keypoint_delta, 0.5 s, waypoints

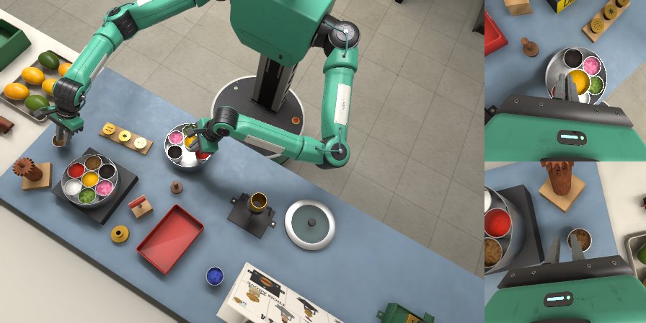R -536 1116 520, -34 85 -41, -83 -5 56, 22. L -80 1078 491, -51 86 -4, -19 -6 98, 3. Base. Camera 1194, 8 92 38, 100 -9 0

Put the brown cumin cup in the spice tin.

R500500500 L487502510501500501498499509 B500500500
